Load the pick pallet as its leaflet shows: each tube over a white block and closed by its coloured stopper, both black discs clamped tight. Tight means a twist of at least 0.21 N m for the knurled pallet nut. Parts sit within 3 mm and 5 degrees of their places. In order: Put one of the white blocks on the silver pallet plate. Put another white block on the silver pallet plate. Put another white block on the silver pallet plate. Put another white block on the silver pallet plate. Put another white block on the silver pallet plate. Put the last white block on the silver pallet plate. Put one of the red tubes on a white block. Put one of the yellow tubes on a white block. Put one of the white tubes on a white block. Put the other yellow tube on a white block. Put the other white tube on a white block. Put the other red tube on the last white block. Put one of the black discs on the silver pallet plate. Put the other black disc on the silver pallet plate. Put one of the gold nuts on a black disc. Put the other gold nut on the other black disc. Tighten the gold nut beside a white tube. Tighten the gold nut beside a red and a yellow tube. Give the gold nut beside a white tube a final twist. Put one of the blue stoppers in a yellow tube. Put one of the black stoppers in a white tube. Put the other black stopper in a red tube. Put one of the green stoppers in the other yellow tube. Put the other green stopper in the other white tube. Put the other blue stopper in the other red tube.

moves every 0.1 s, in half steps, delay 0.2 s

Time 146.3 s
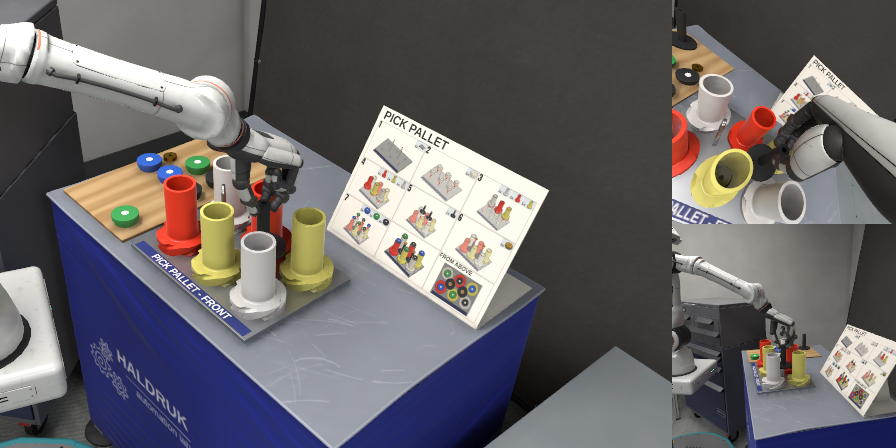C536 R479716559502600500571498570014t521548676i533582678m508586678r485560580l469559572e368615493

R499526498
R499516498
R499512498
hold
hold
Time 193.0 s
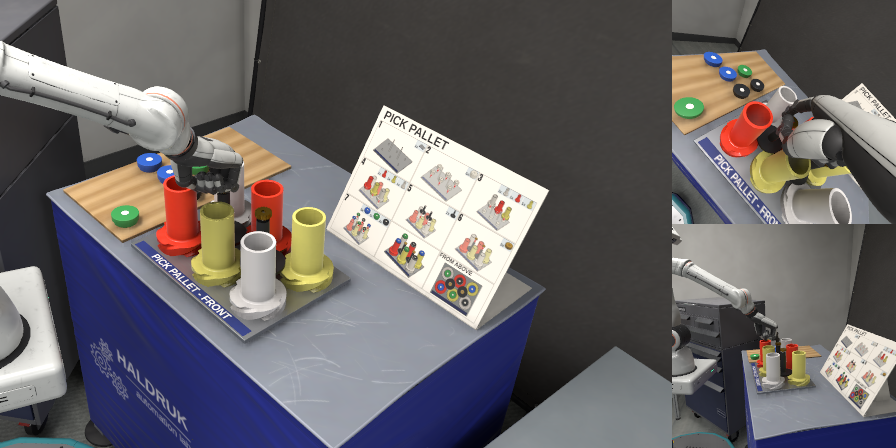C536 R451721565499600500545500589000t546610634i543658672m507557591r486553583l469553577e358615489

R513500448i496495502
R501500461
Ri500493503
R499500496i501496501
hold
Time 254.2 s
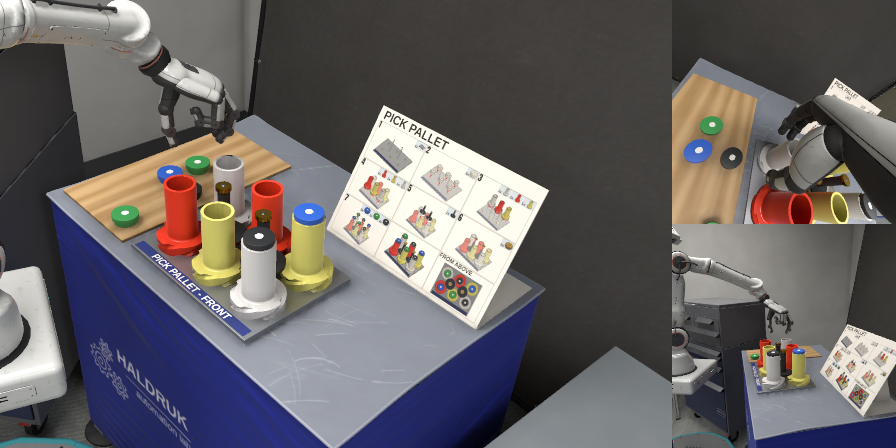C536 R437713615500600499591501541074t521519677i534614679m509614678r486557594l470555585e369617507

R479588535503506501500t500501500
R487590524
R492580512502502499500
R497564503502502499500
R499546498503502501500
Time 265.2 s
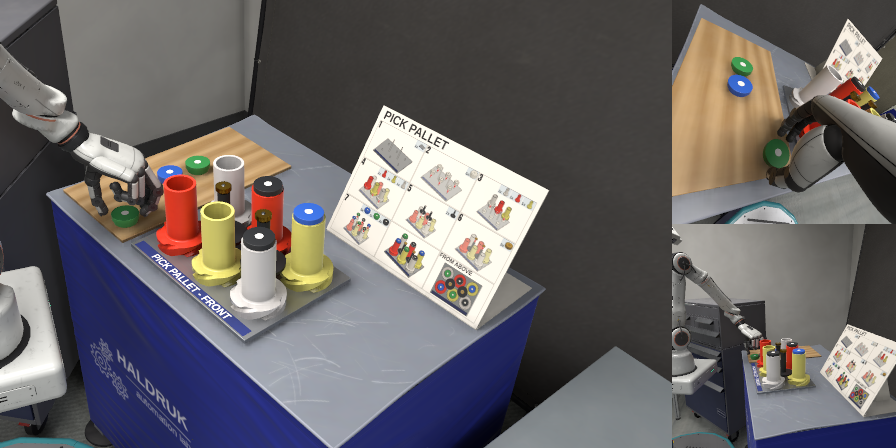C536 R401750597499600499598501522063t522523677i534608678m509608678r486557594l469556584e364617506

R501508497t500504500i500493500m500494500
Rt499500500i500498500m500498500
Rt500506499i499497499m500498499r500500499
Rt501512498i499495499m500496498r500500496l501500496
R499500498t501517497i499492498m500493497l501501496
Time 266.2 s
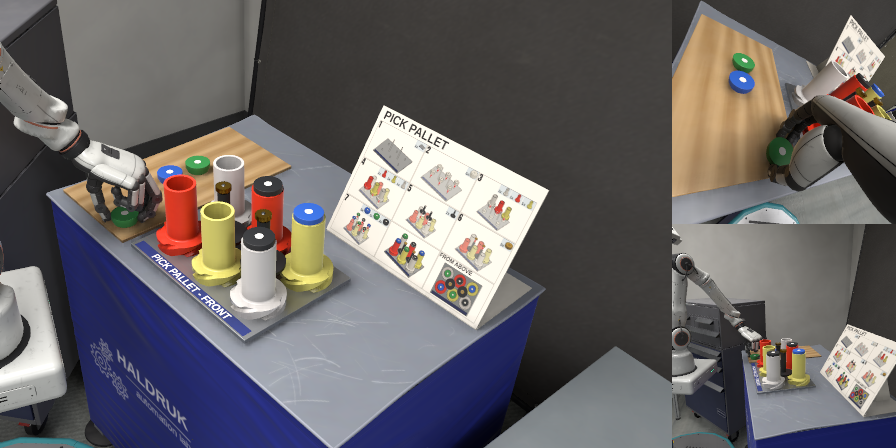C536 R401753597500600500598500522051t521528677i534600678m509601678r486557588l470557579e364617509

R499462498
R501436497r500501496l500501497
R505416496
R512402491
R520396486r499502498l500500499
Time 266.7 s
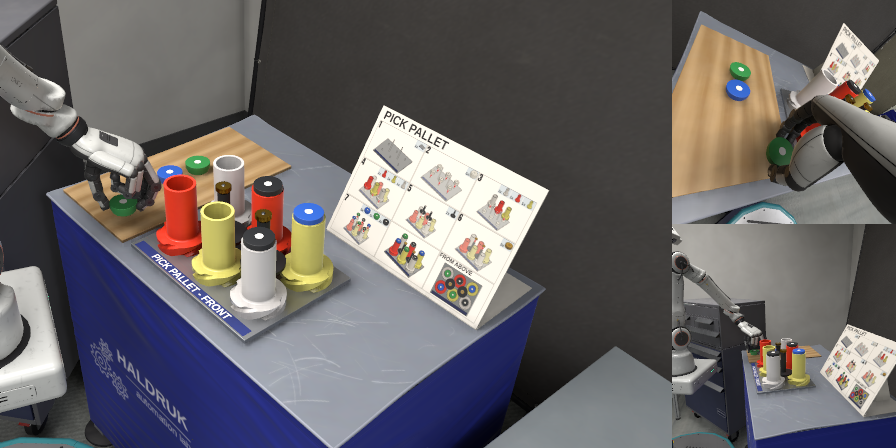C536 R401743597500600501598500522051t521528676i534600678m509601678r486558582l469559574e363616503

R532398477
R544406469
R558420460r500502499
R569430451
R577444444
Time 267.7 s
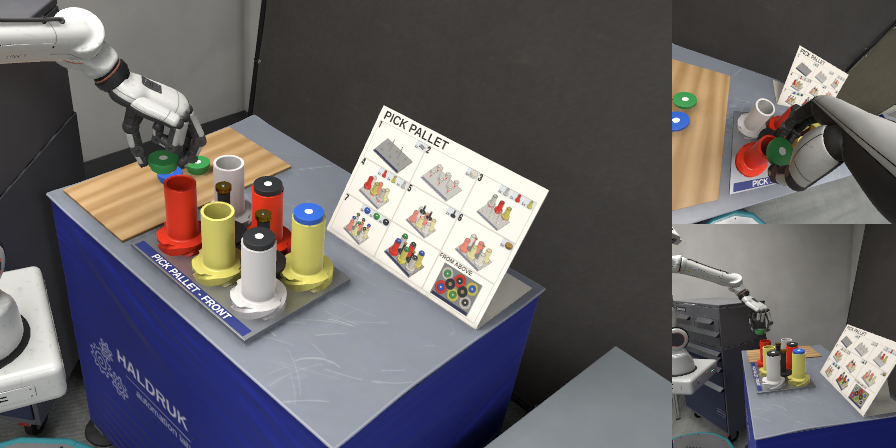C536 R431703576498600501597502523051t521528676i534600678m509601678r486561579l469559572e354617474

R587496440
R578514446
R556536460
R533552475
R515548488
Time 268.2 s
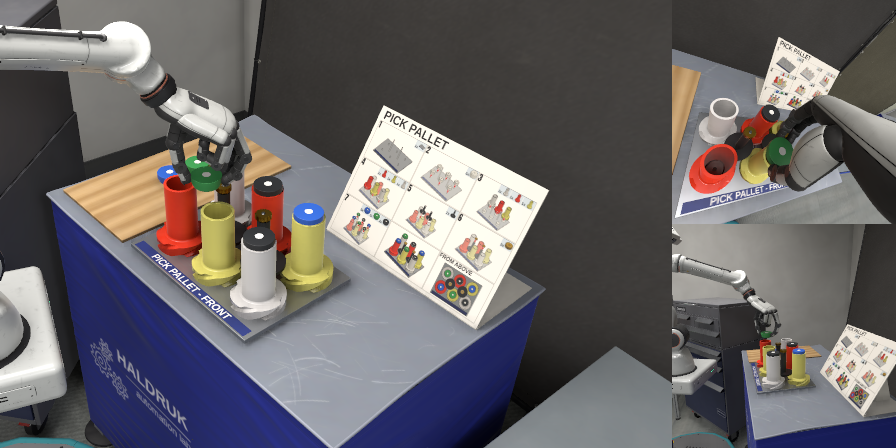C536 R454703561498600501597502523051t521528676i534600678m509601678r486561579l469559572e349617478

R504534494
R499516498
hold
hold
Rt502516497
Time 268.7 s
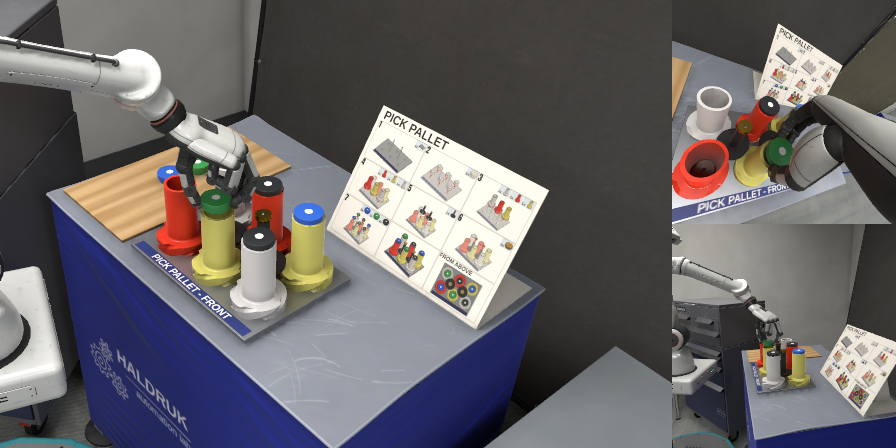C536 R457712559499600501598501522051t521528676i534600678m509601678r486561579l469559572e351617481

R502500499
R504502500
R504506500
R503508501
R502510499
R499510498
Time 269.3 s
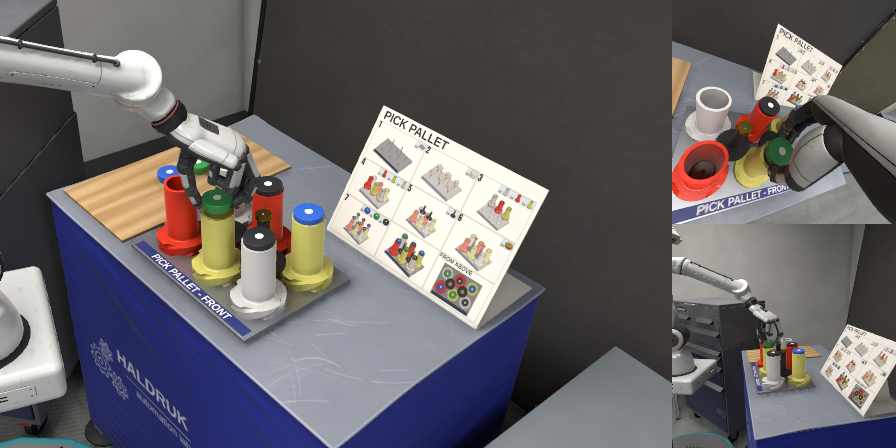C536 R457713559499600501598501522051t522528676i534600678m509601678r486561579l469559572e352616482

R499510498
R499510498
R499510498
R499506498
hold
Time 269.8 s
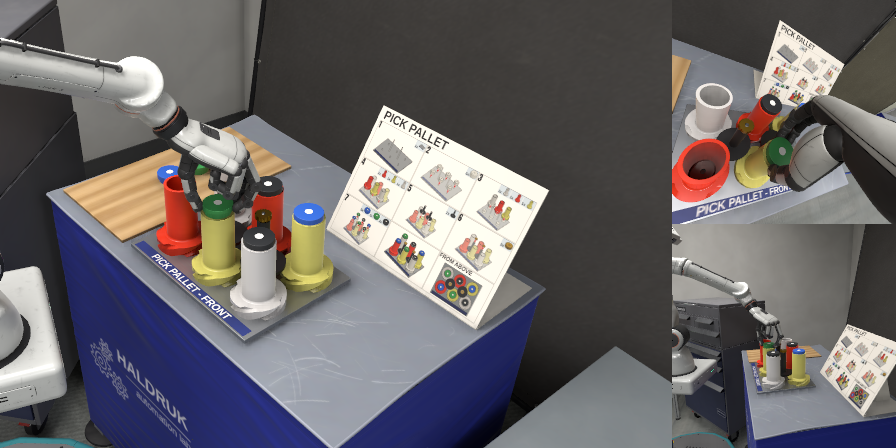C536 R457716559499600501598501522051t522528676i534600678m509601678r486561579l469559572e353616483

hold
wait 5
Rt501510499i499495499m500495499
R500498500t500502500i500499500m500499500
R500496500t500499500i500501500m500501500
R499494498t500499500i500502500m500502500
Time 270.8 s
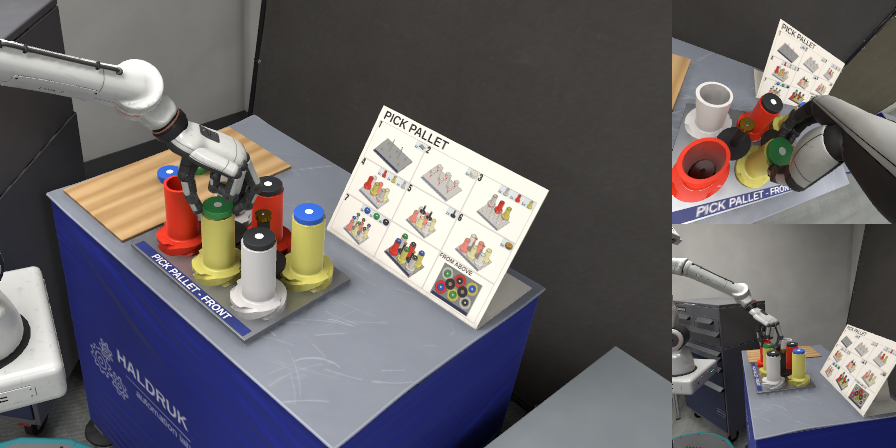C536 R457717559499600501598501522052t522528677i534600678m509601678r486561579l469559572e353616483

R499480498t500499500i500502500m500502500
R500462500t500498500i500502500m500502500
R498438507t500493500i500509500m500508500r500498503l501498503
R494426519t500492500i500511500m500510500r500498505l501497504
R486438550500502500500t500496500r500495507l501498507
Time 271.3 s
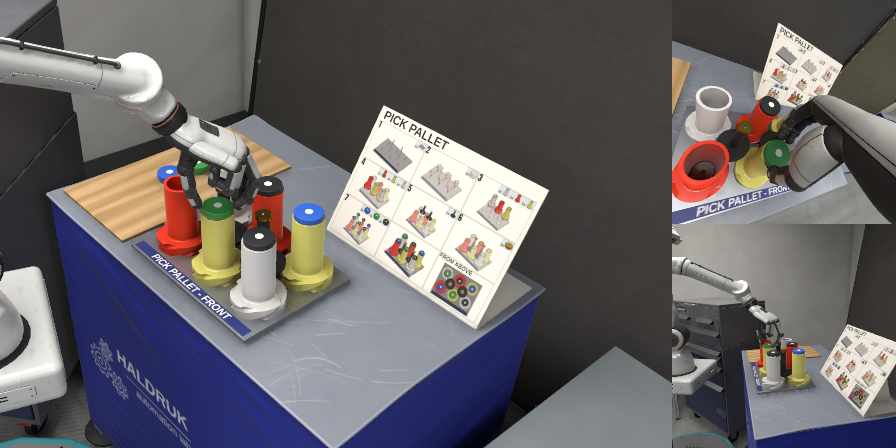C536 R457711559499600501598501522058t522525677i534604678m509604678r486561579l469559573e351617481

R480462578t500499500r500498508
R474494597498504501500l500500503
R473516600i499500500r500501505l500500502
R473526601501502502500r500500503l500500502
R473528600503502501500r500500503l501500502
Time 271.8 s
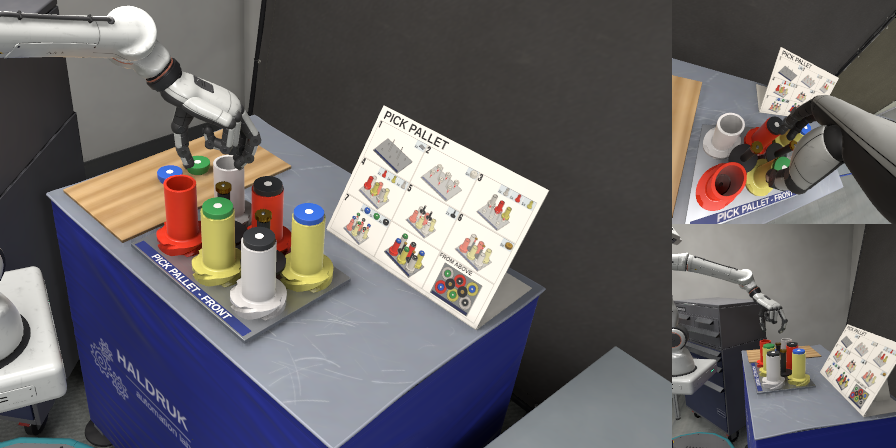C536 R452700578500600500598500519074t521519677i534614678m509613678r486557590l469556580e360615487

R471528600503504501500l501500502
R472526598502504499500l501500502
R473526600502502499500l500499502
R473526600503502501500
R473526600503504501500
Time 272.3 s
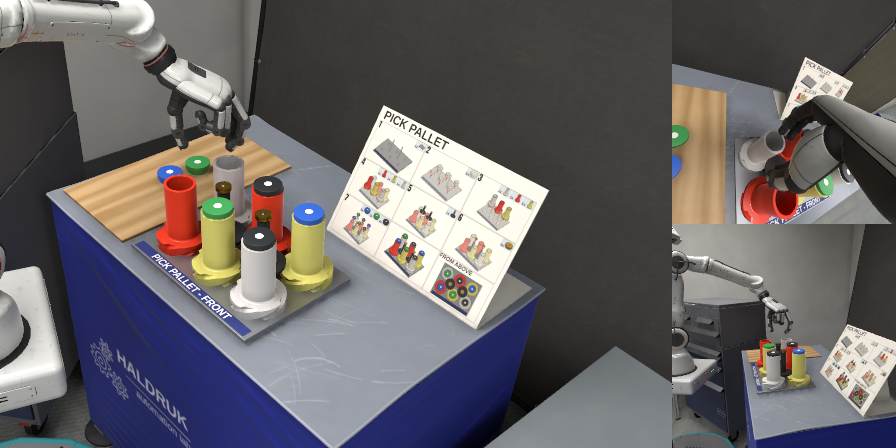C536 R445707603500600500599500516073t521519677i533614678m509614678r486557593l470556583e369616503

R472526598502504499500
R472528598l501500500
R473532595503502501500
R476542590503504501500
R479556580
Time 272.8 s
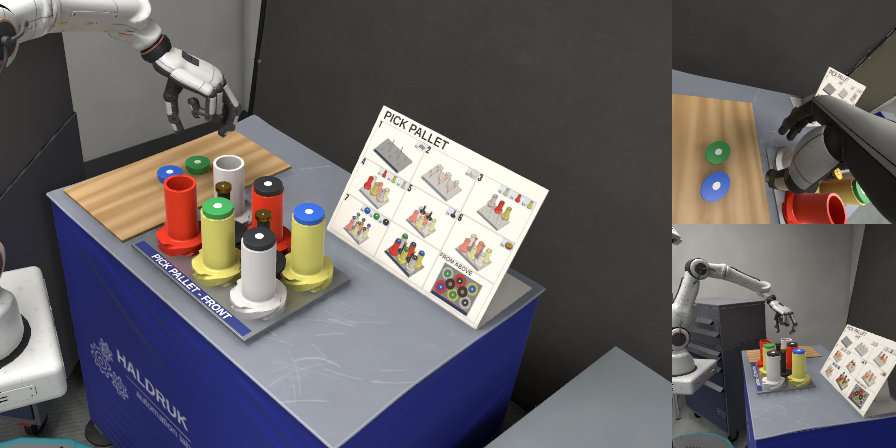C536 R438715631500600499599500512073t521519677i533614678m509614678r486557593l470555584e374624527

R481572565502502499500
R488580547502502499500
R493576526
R496564512
R499548503504502500500
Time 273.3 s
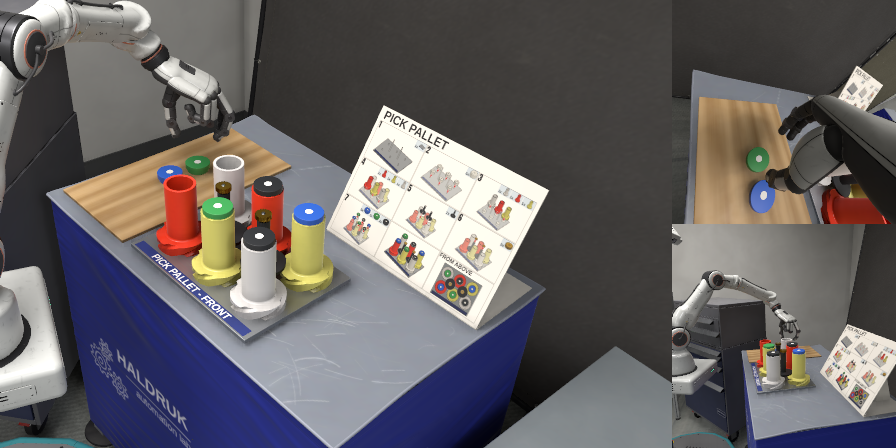C536 R432733652499600498600501509073t522519677i533614678m509614678r486557593l470555584e377637548

R499530498
R499514498502500499500
hold
hold
R500496496
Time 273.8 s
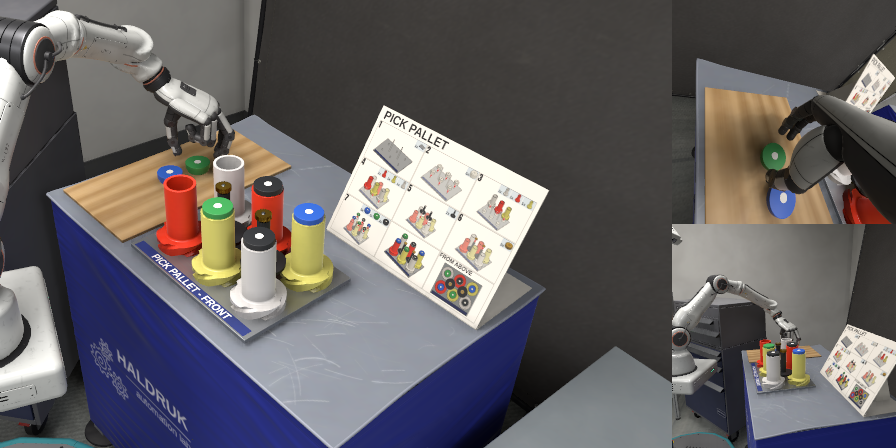C536 R432745654499600500600501508073t522519677i533614678m509614678r486557593l470555584e377641552

R500498496t500503500i500497500m500497500
R498508494t500505500i500495500m500495500
R497520492t500505500i500495500m500495500
R498528494t500504500i500495500m500495500
R500528496t500504500i500495500m500495500
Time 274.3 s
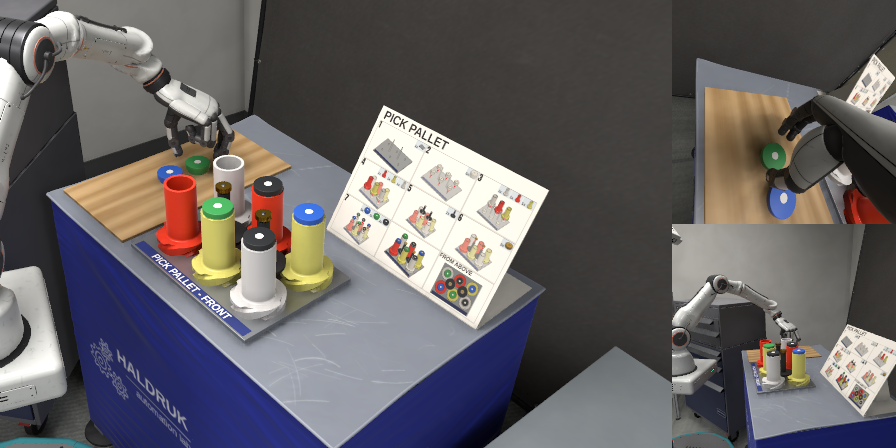C536 R432746653499600500600501508066t522522677i533610678m509610678r486557593l470555584e377642552

R501522497t500504500i500495500m500494500
R499514498t500504500i500494500m500495500
Rt500504500i500494500m500495500
Rt500501500i500499500m500499500
Rt500507499i500498499m500497499r500500499l500500499
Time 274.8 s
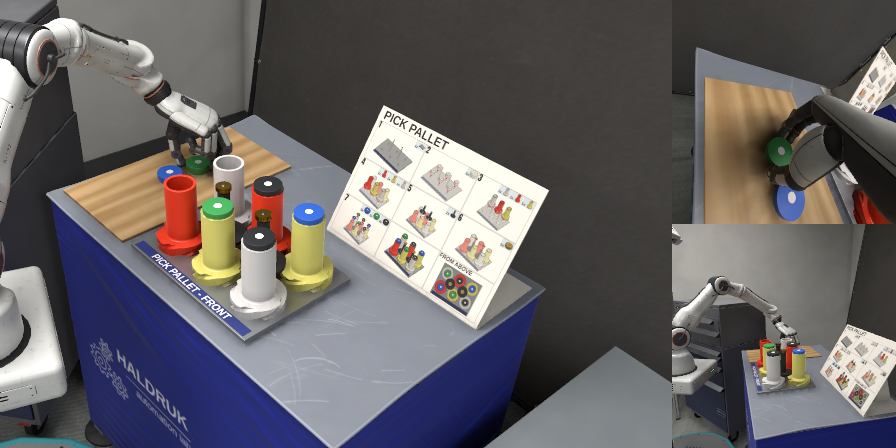C536 R432753653499600500600501508055t522527677i533603678m509603678r486557593l470555584e378643554

Rt501513498i500495499m500495498r500500496l500500496
Rt501516497i499493498m500493497l501501496
Rr500500496l501501496
Rt501516497i499492498m500492498r500500496l501501496
Rr500500496
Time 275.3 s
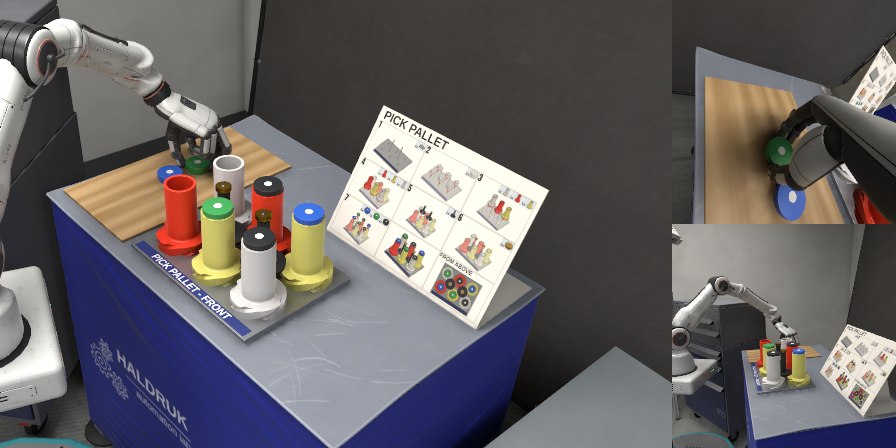C536 R432753653499600500600501508052t522529677i534602678m509601678r486557590l470556581e378643554

Rr500501496l500501497
Ri499492499r499501496l500501497
hold
Rr499501497l500501497
hold
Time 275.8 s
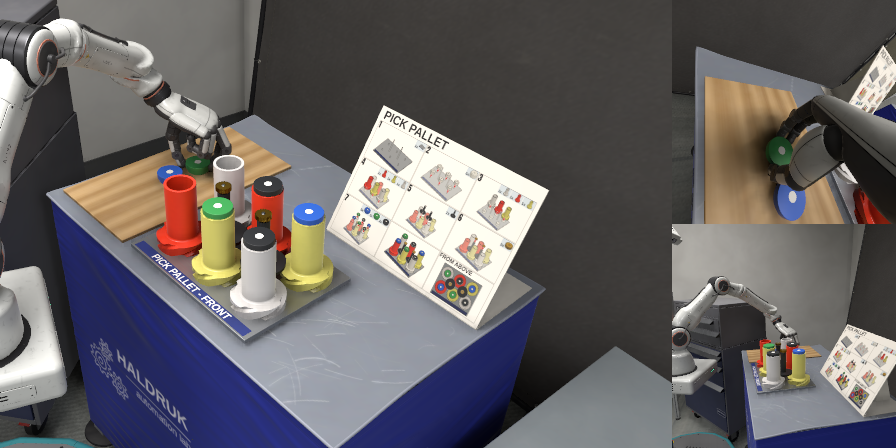C536 R432753653499600500600501508051t522529676i534602678m509601678r486558583l470558575e378643554

Rr500502498l500501498
hold
hold
R499482496r500502499
R500464496
R500442494
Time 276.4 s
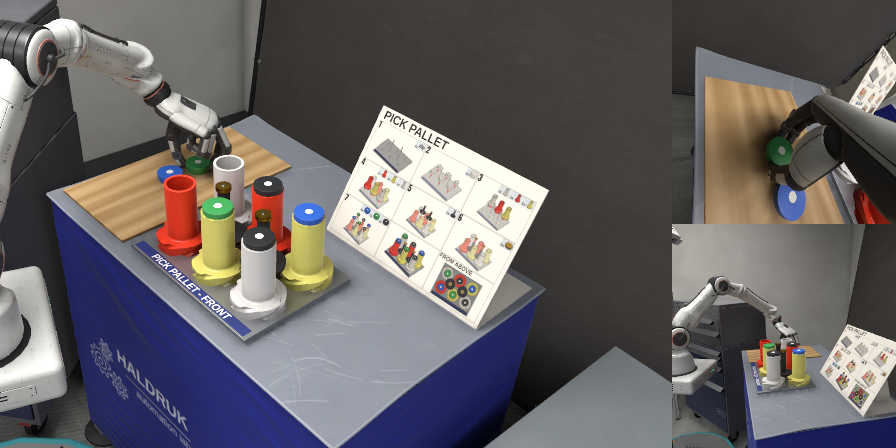C536 R432753653499600500600501508051t522529676i534602678m509601678r486560580l469559572e378643554

R503426490
R508414480501500502500
R514408469
R522412456
R526422443
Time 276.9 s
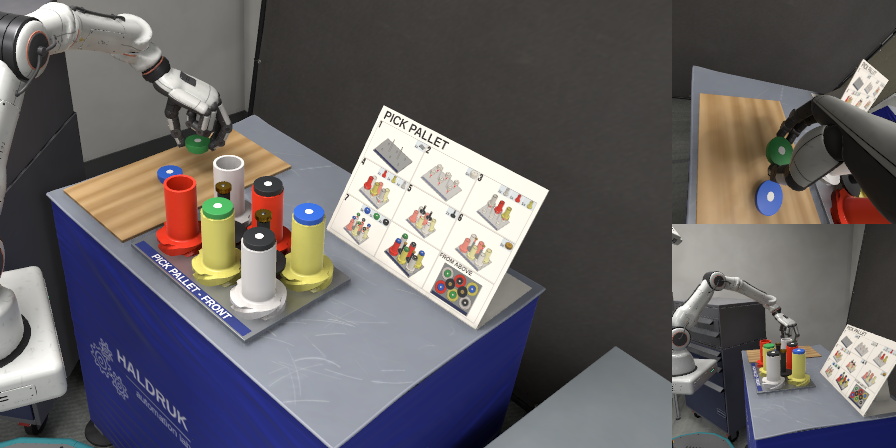C536 R433732649499600501600501508051t522529676i534602678m509601678r486561580l469559572e377635545

R531434433
R536444425
R540454417
R541462415
R541466415
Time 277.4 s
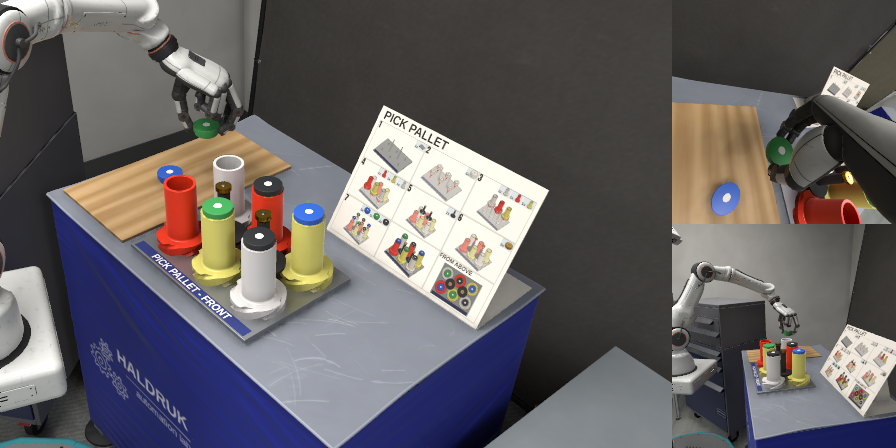C536 R441716633499600501600501509051t522529676i534602678m509601678r486561580l469559572e376626531

R541468415
R540470417
R537476420
R530496438499502498500
R520518456
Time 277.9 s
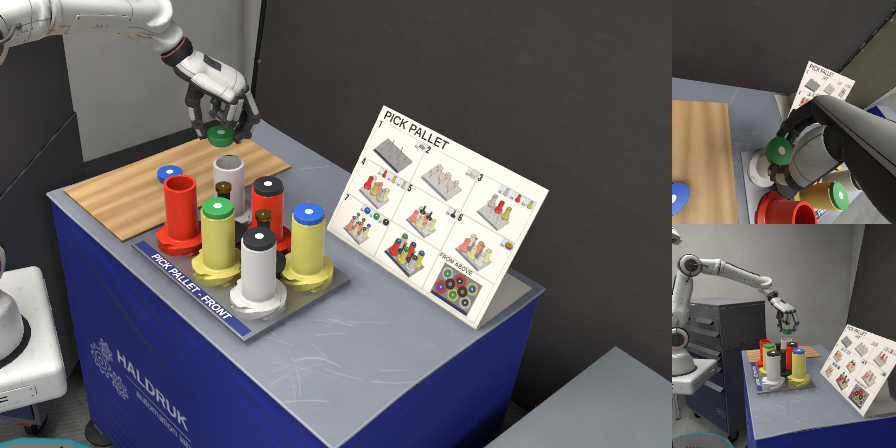C536 R454707608498600501600502509051t522529676i534602678m509601678r486561580l469559572e373618511

R510528475
R503524490
R499512498
hold
hold
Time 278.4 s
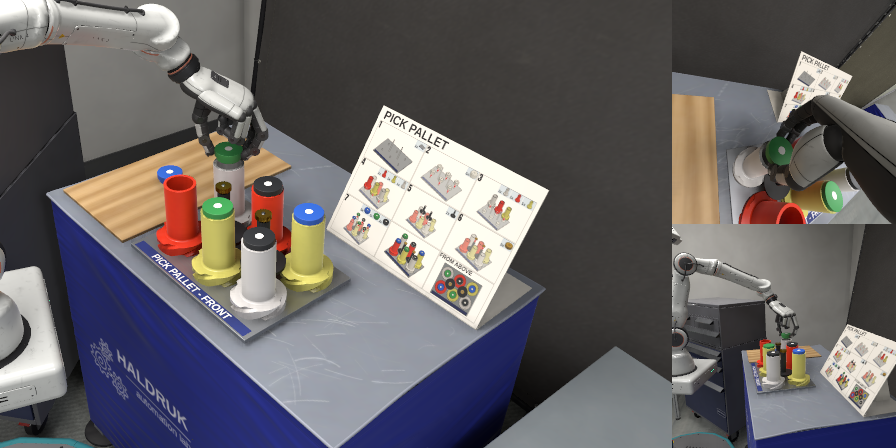C536 R457712602499600501600501508051t522529676i534602678m509601678r486561580l469559572e373618509

R499498498
R499502498
R501504497
R501506497
R501508497
R499510498
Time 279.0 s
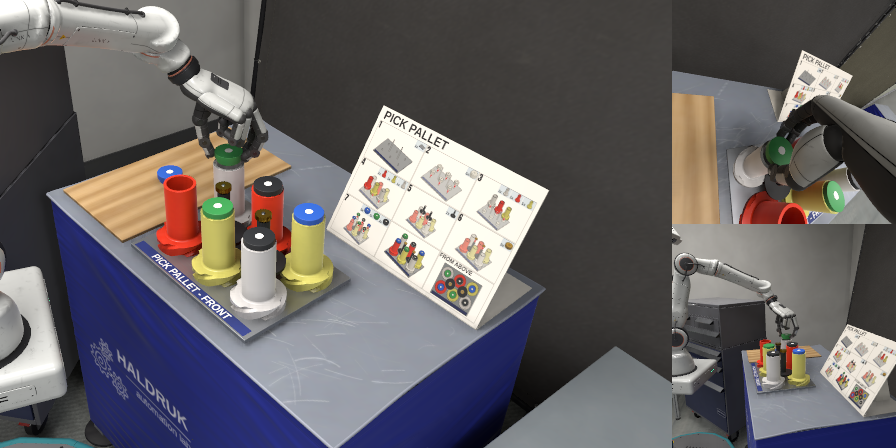C536 R457713602499600501600501508051t522529676i534602678m509601678r486561580l469559572e374618509

R499510498
R499508498
R499508496
R499506496
hold
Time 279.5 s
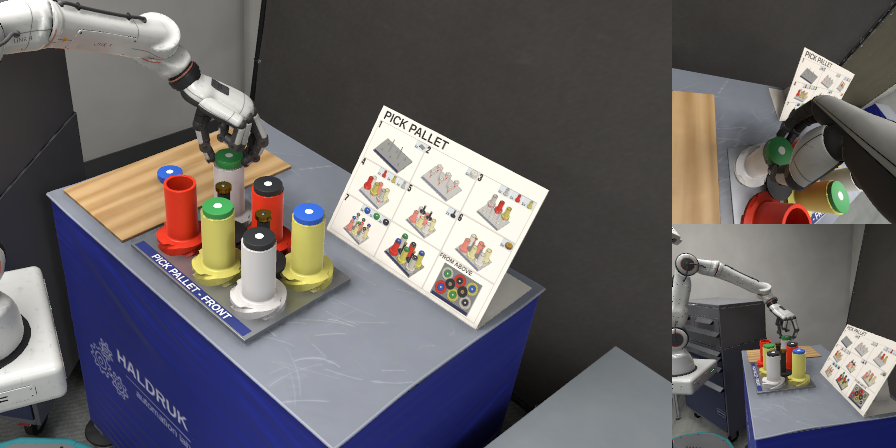C536 R457716603499600501600501508051t522529676i534602678m509601678r486561580l469559572e374618510

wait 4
R500500496
hold
hold
hold
R499498498t502514498
Rt501506499i500496499m500497499
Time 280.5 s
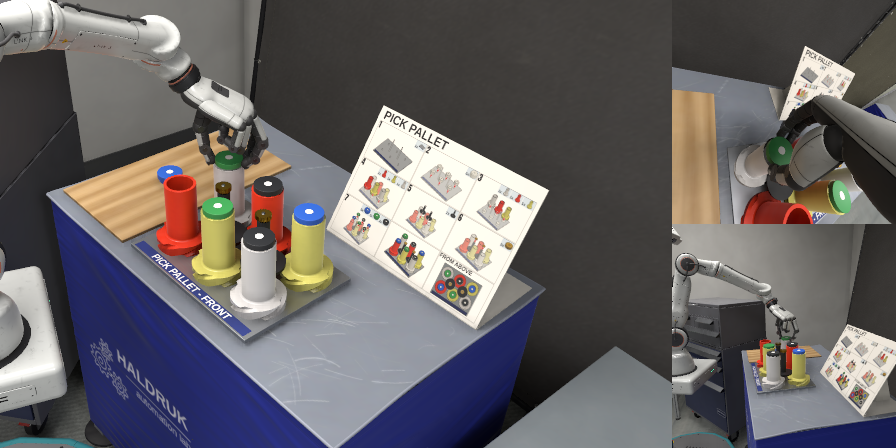C536 R457717602499600501600501508051t522529676i534602678m509601678r486561580l469559572e374618510

R499496498t500499500i500501500m500501500
R499492496
R499478496t500499500i500502500m500502500
R497462499t500498500i500502500m500502500
R487444511t500496500i500504500m500504500
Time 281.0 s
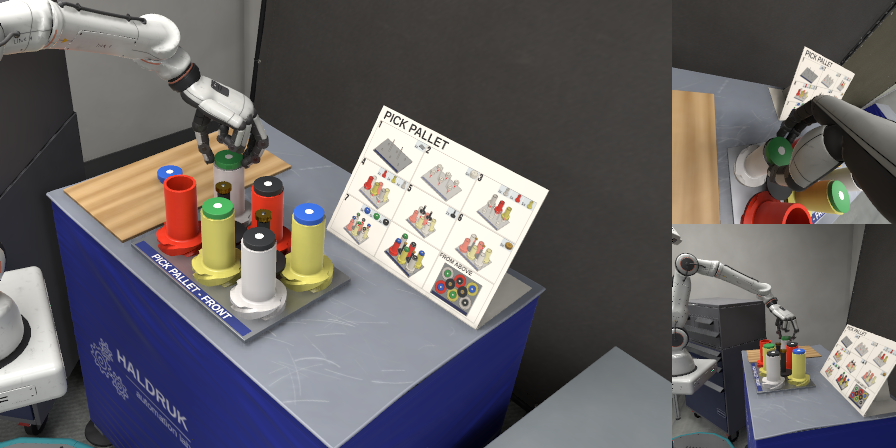C536 R457716602499600501600501508055t522527677i534603678m509603678r486561580l469559572e374618510

R471440526t500491500i500510500m500510500r500499502l501498505
R449472547t499494500r500497509l500498505
R432510564r500498506l501498508
R423532573
R423536573r500500503l500500504
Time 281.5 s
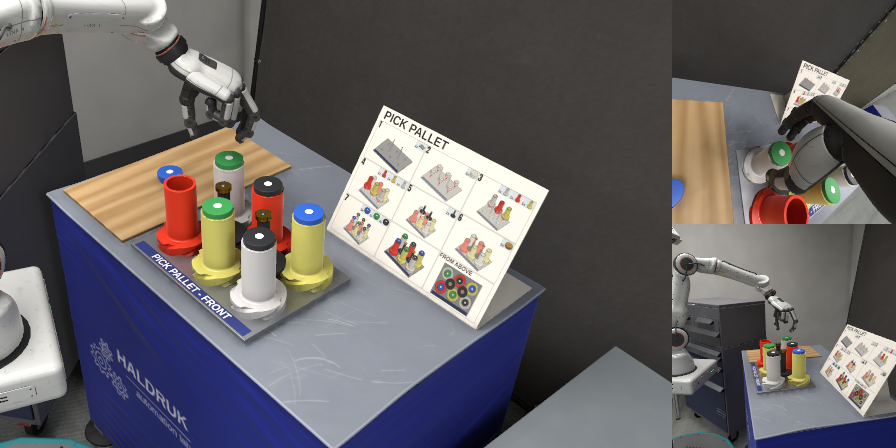C536 R447707612499600501600500508073t521519677i534614678m509613678r486558587l469557578e372618512

R425536568499498503500l500500503
R427540568r500500503
R432550564r500500503l501500502
R438564557r500500503l501499501
R450578544l501499501
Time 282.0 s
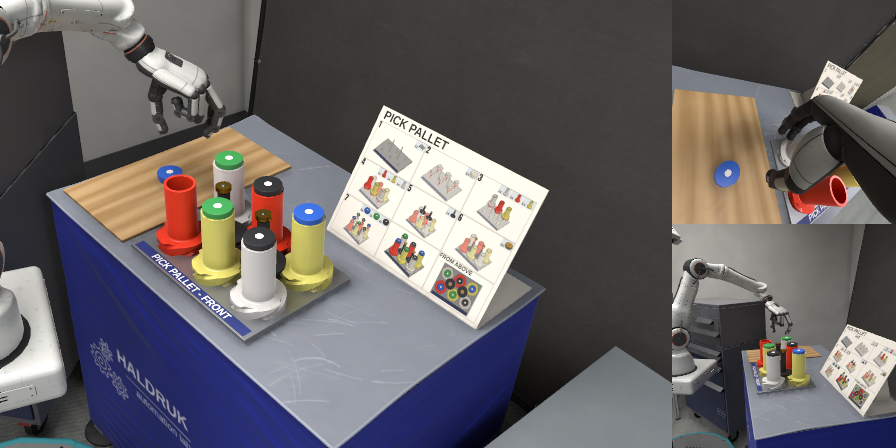C536 R428717630499600499600501508074t521519677i534614678m509614678r486558590l469556583e372622524

R463586533r500499502
R477582519
R488568509
R496548501
R499532498
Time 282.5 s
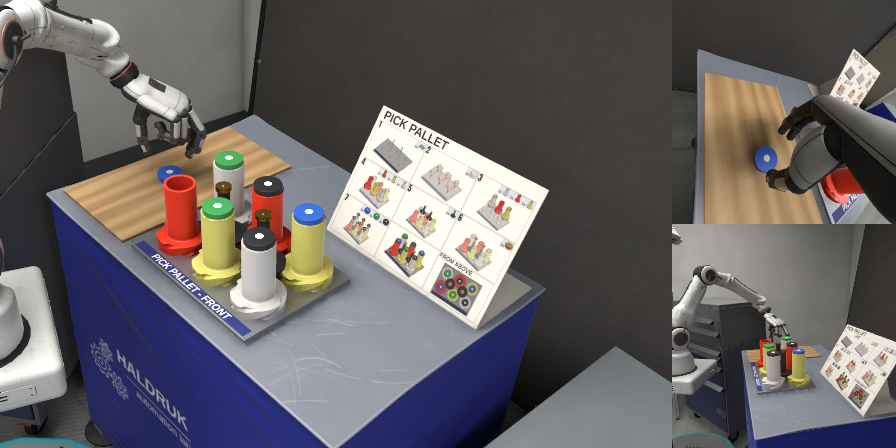C536 R417738640499600499600501508074t521519677i534614678m509614678r486557594l470555585e370630539

R499514498
hold
hold
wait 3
R501498497
hold
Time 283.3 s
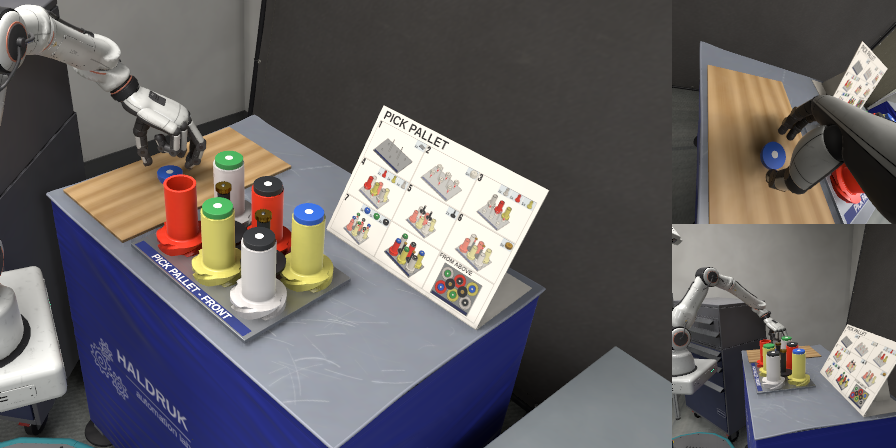C536 R417745641499600500600501508074t521519677i534614678m509614678r486557594l470555585e371632542

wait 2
R501508497t500505500i500495500m500495500
R500520496501500497500
R500530496t500505500i500495500m500495500
R499532498t500504500i500495500m500495500
R501526497t500504500i500495500m500495500
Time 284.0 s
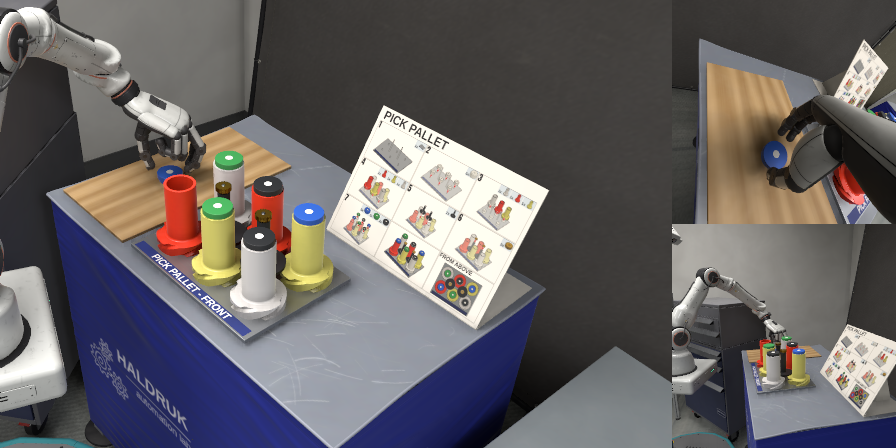C536 R417748640500600500600500508065t521523677i534609678m509609678r486557594l470555585e371632543

R501516497t500504500i500495500m500495500
Rt500504500i500495500m500495500
Rt500504500i500495500m500495500
Rt500501500i499500500m500499500
Rt500507499i499498500m500498499r500500499l500500499
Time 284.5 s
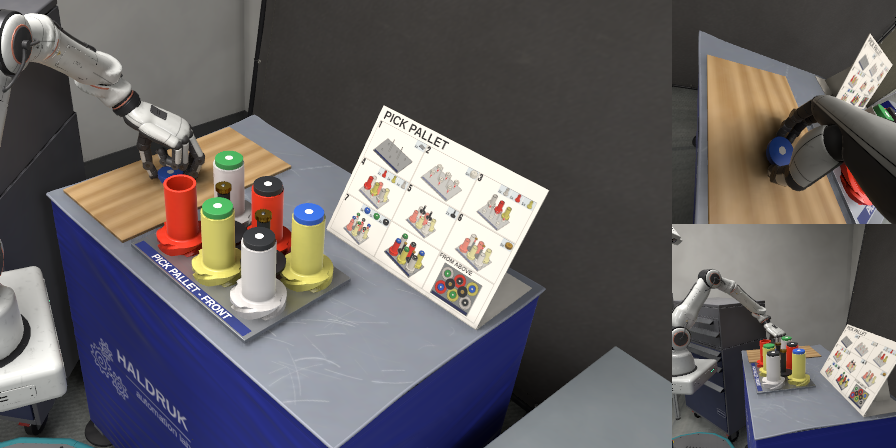C536 R418753640500600500600500508053t521527677i534602678m509602678r486557594l470555585e371634545

Rt501513498i499496499m500495498r500500496l501500496
Rt501516497i500493498m500493497
Rm500493498r500500496l501501496
Rt501516497i499492499m500491498r499500496l501501496
R499496498r499500496
R499482498r500501496l500501497
R499464496r500501496l500501497
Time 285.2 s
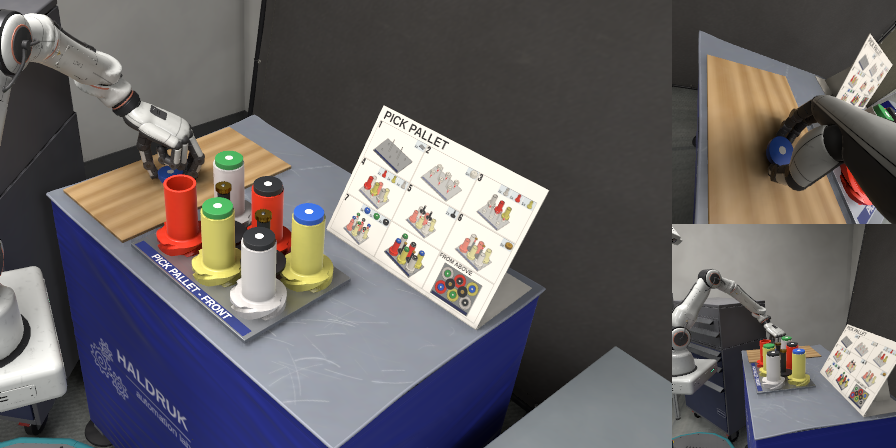C536 R417753640500600500600500508051t521529676i534602678m509602678r486557587l470556578e371634545

R500438494
R502420489r500501496l500501497
R506408475
R511406462
R516412445r499502499l500501499
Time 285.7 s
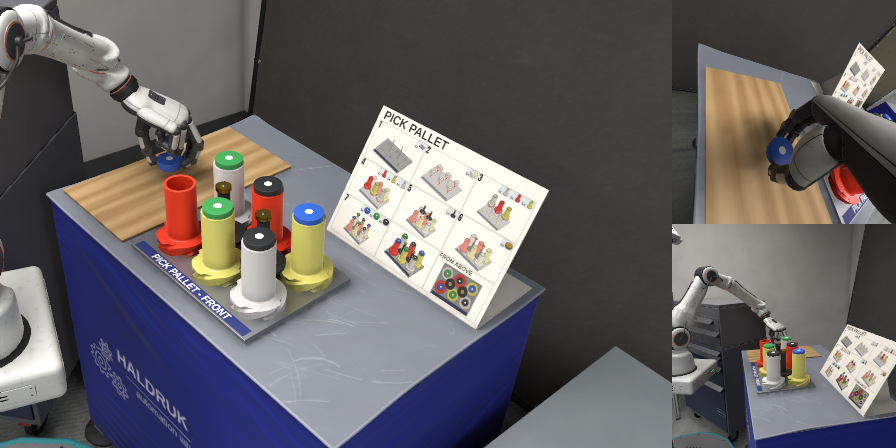C536 R418739639500600500600500508051t522529676i534602678m509602678r486558581l469558574e370628536

R517424432
R521436420
R527448411r500502499
R529460404
R528468402
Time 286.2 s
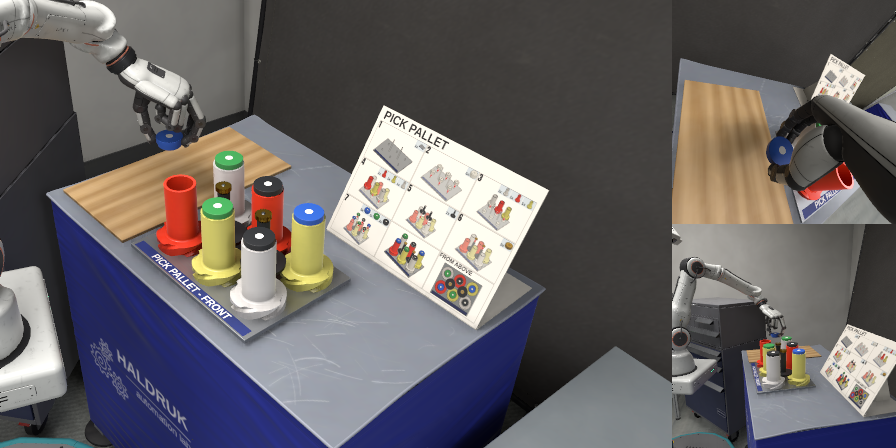C536 R422719624500600501600500509051t522529676i534602678m509602678r486560580l469559572e369620519

R527470400498502501500
R528468402
R527470405
R526476409
R522498426
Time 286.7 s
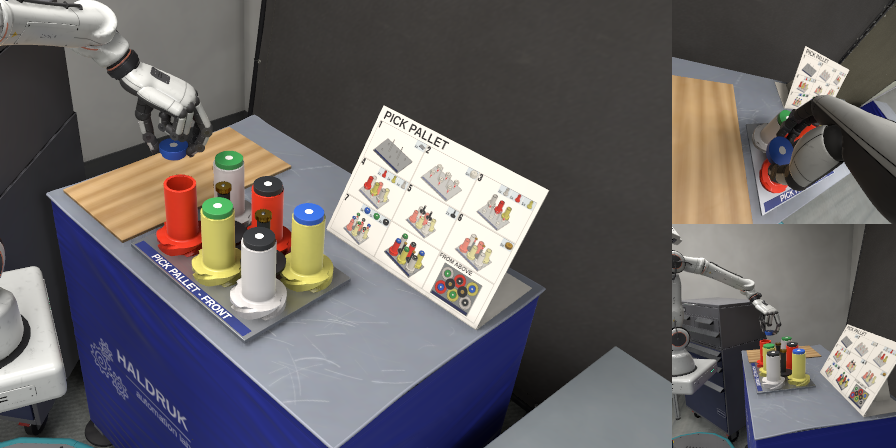C536 R430709595499600502600501508051t522529676i534602678m509602678r486561579l469559572e362615491

R515520448
R509528471
R504524488
R500516496
hold
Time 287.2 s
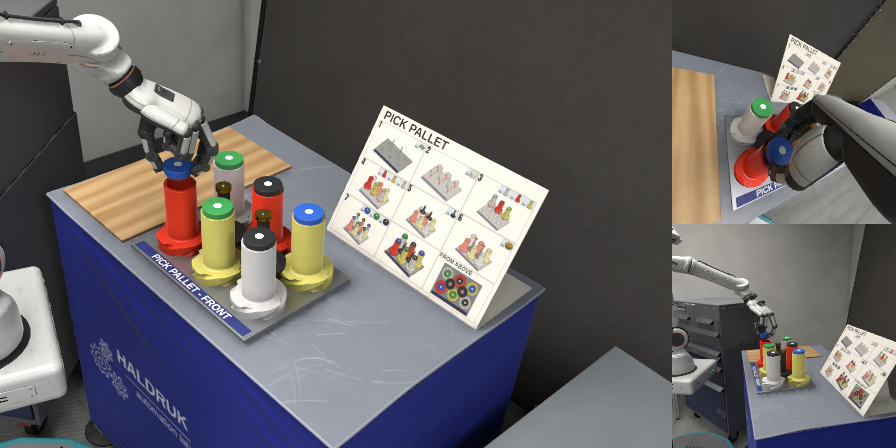C536 R435711581499600501600501508051t522529676i534602678m509602678r486561579l469559572e359616484

hold
hold
R502500499
R503502501
R503506501
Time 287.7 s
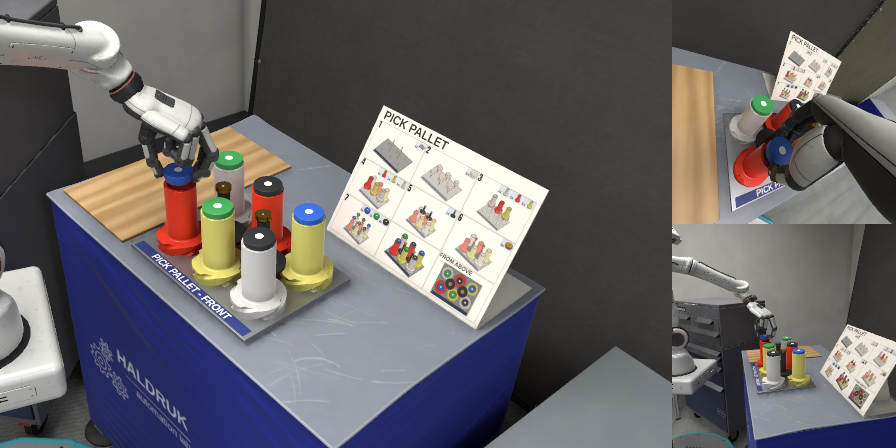C536 R435712581499600500600501508051t522529676i534602678m509602678r486561579l469559572e359616484

R502508499
R501508497
R501508497
R499508498
R499508498
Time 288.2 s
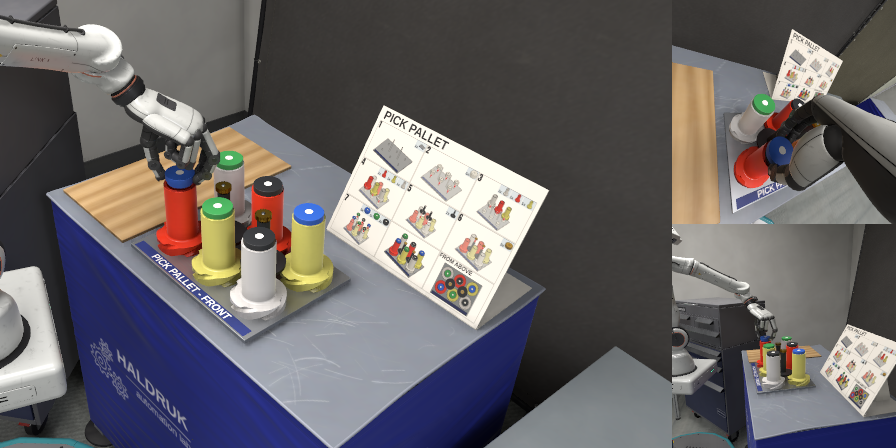C536 R435715581499600500600501508051t522529676i534602678m509602678r486561579l469559572e360616485

R499506498
hold
hold
hold
Rt500508499i500496499m500496499
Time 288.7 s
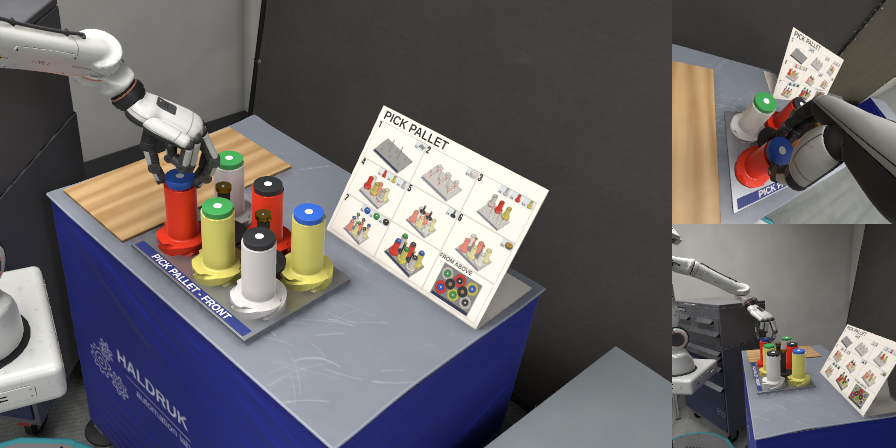C536 R435716581499600500600501508051t521529676i534601678m509601678r486561579l469559572e360615486

Rt499500500i500499500m500499500
R501496497t500499500i500501500m500501500
R501492497t500499500i500502500m500502500
R499482498t500499500i500503500m500503500
R499468498t500498500i500503500m500503500
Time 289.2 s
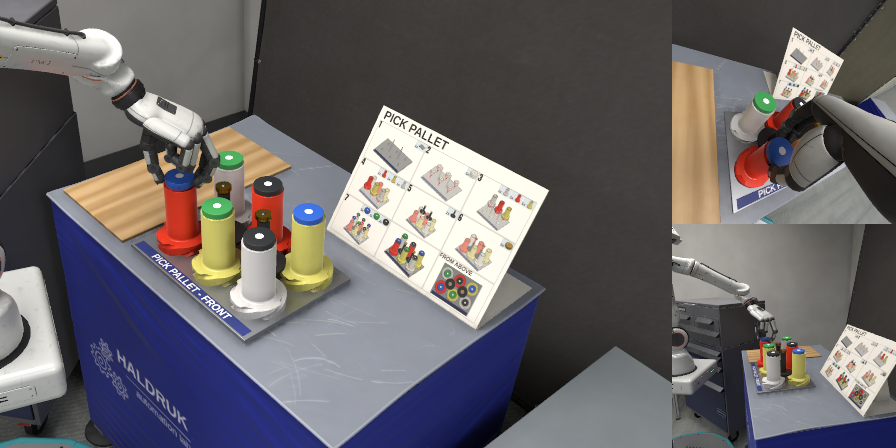C536 R435716581499600500600501508055t521527677i534603678m509603678r486561579l469559572e360616486

R499448498t500492500i500509500m500509500r500498505l501498504
R499430498t500488500i500513500m500513500l500498504
R499418498t500486500i500515500m500515500r500497509l501497505
R498410494t500491500r500499506l501499507
R487412483r500500505l501499505
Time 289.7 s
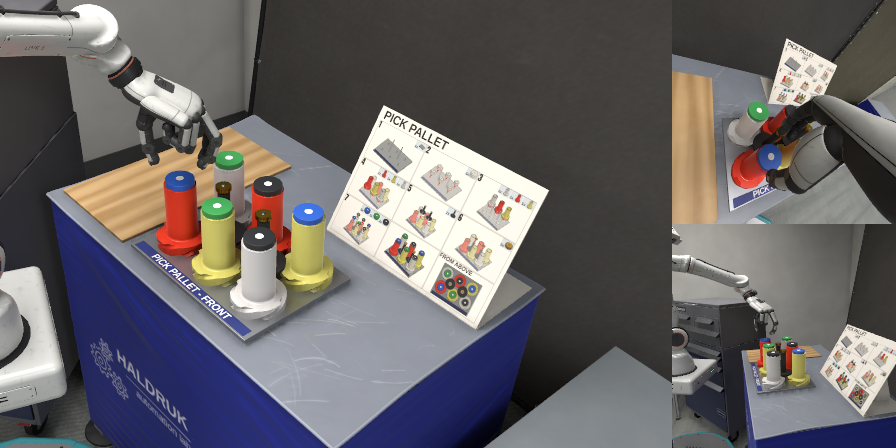C536 R435703581500600501600500508077t521517677i534615678m509615678r486559584l469557576e358616482

R479424472r500500503l500500505
R474444465r500500503
R474464463
R478480470r500499502l501500501
R483490478
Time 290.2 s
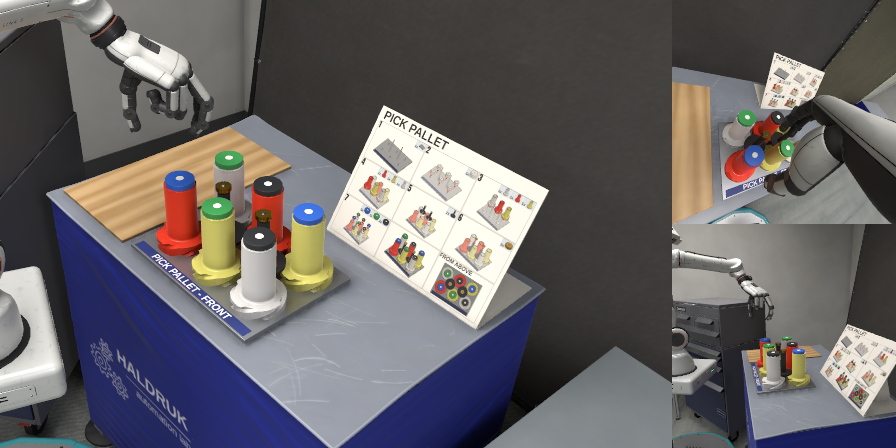C536 R430683575500600501600500508091t521510677i534622678m509622678r486558592l469556584e354617474

hold
R499500496
hold
hold
hold
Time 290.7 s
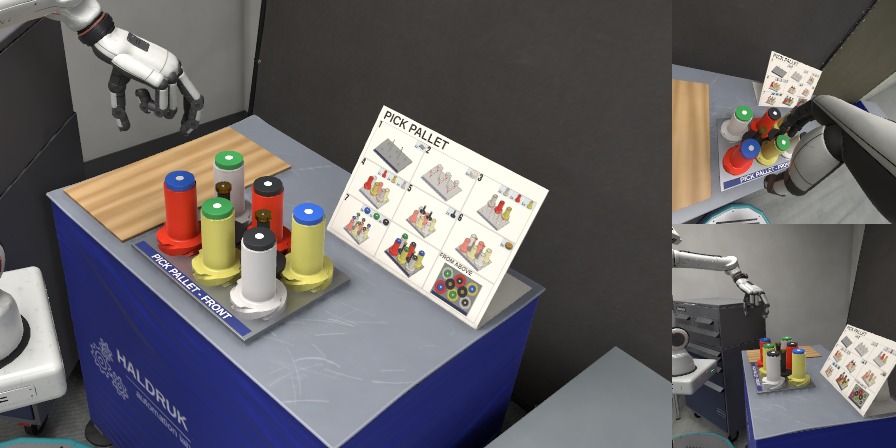C536 R427681571499600501600501508091t521510677i534622678m509622678r486557593l470555584e352619468

hold
hold
R500500500
hold
hold
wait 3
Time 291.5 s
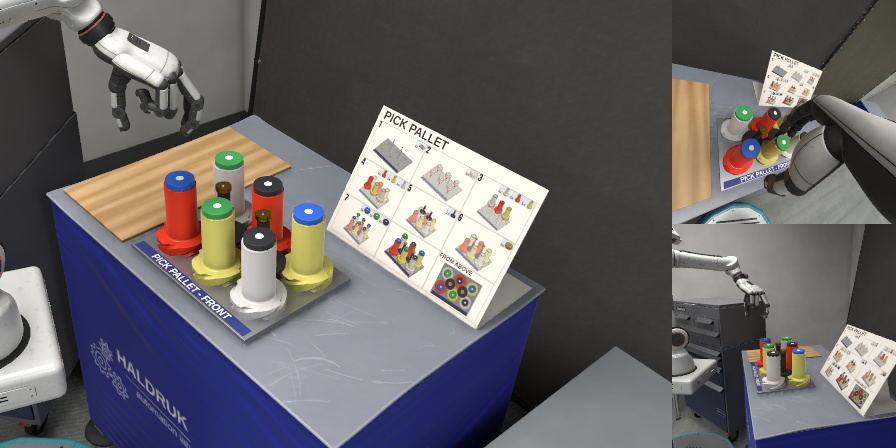C536 R427681571499600500600501508091t521510677i534622678m509622678r486557593l470556584e352619469

hold
hold
hold
hold
hold
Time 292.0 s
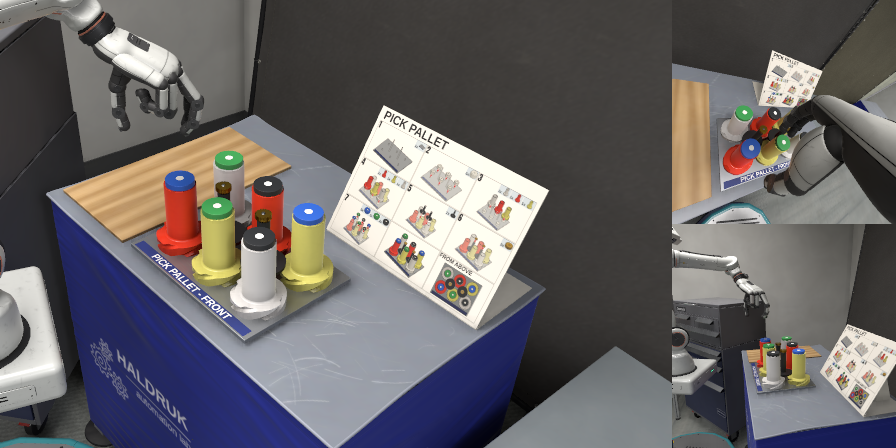C536 R427681571499600500600501508091t521510677i534622678m509622678r486557593l470555584e352619469

done
